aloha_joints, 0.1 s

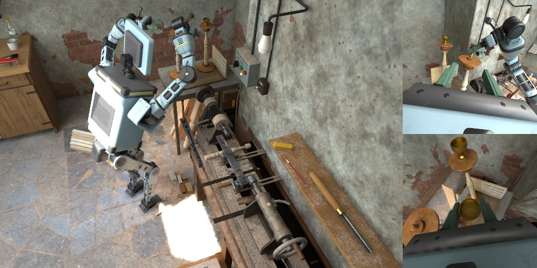R joints 148 15 -63 68 76 -96 37, 582 -69 1411, 71 22 -67, 29 -96 0, 43. L joints 128 58 -51 109 113 -44 3, 466 157 1425, 49 -87 -3, -87 -49 -2, 60. Torso joints 417. Base. Camera -635 -1521 2450, 46 52 -72, 75 -67 -1
[2.241, 1.012, -0.896, 1.896, 1.976, -0.775, 0.055, 0.55, 2.585, 0.265, -1.102, 1.192, 1.332, -1.676, 0.648, 0.39, 0.417, 0.000, 0.000, 0.000]

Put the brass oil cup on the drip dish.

[2.240, 1.012, -0.895, 1.896, 1.977, -0.775, 0.054, 0.55, 2.673, 0.172, -1.074, 0.990, 1.345, -1.702, 0.541, 0.30, 0.417, 0.000, 0.000, 0.000]
